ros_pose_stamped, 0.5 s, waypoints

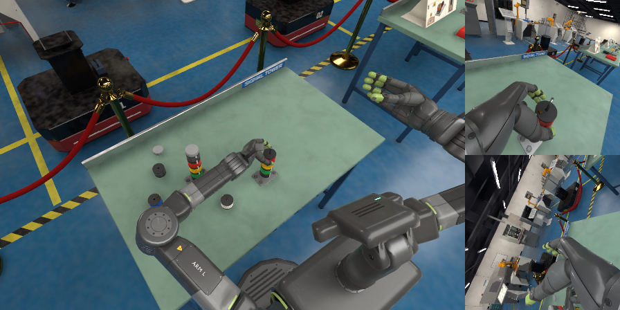R 293 -268 562, 80 59 7, 59 -76 -27, 96, tips 15 -12 123, 21 106 124, 4 106 125, -13 107 122, -28 104 102. L 463 -148 160, -31 -69 -66, -92 39 2, 62, tips 15 -8 124, 24 -85 126, 6 -84 125, -10 -40 66, -22 -40 59. Base. Camera 78 272 970, 47 -31 -83, -54 -84 1
right_pose: {position: {x: 0.2926, y: -0.2682, z: 0.5621}, orientation: {x: -0.671, y: -0.124, z: -0.658, w: 0.320}}
right_gripper: {position: 0.0960}
right_thumb: {thumb_x: 0.0149, thumb_y: -0.0120, thumb_z: 0.1231}
right_index: {index_x: 0.0211, index_y: 0.1056, index_z: 0.1242}
right_middle: {middle_x: 0.0039, middle_y: 0.1063, middle_z: 0.1253}
right_ring: {ring_x: -0.0125, ring_y: 0.1067, ring_z: 0.1216}
right_little: {little_x: -0.0281, little_y: 0.1044, little_z: 0.1022}
left_pose: {position: {x: 0.4626, y: -0.1485, z: 0.1597}, orientation: {x: 0.507, y: -0.757, z: 0.220, w: 0.350}}
left_gripper: {position: 0.0615}
left_thumb: {thumb_x: 0.0147, thumb_y: -0.0081, thumb_z: 0.1244}
left_index: {index_x: 0.0239, index_y: -0.0850, index_z: 0.1256}
left_middle: {middle_x: 0.0060, middle_y: -0.0844, middle_z: 0.1253}
left_ring: {ring_x: -0.0099, ring_y: -0.0400, ring_z: 0.0659}
left_little: {little_x: -0.0218, little_y: -0.0395, little_z: 0.0588}
base: {forward: 0.0000, left: 0.0000, turn_left: 0.000}

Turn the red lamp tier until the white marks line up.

right_pose: {position: {x: 0.2931, y: -0.2679, z: 0.5624}, orientation: {x: -0.671, y: -0.125, z: -0.658, w: 0.320}}
left_pose: {position: {x: 0.4640, y: -0.1516, z: 0.1600}, orientation: {x: 0.253, y: -0.874, z: 0.102, w: 0.402}}
left_gripper: {position: 0.0621}
left_thumb: {thumb_x: 0.0148, thumb_y: -0.0079, thumb_z: 0.1244}
left_index: {index_x: 0.0238, index_y: -0.0849, index_z: 0.1258}
left_middle: {middle_x: 0.0059, middle_y: -0.0846, middle_z: 0.1254}
left_ring: {ring_x: -0.0099, ring_y: -0.0401, ring_z: 0.0660}
left_little: {little_x: -0.0217, little_y: -0.0396, little_z: 0.0591}
base: {forward: 0.0001, left: 0.0001, turn_left: 0.000}
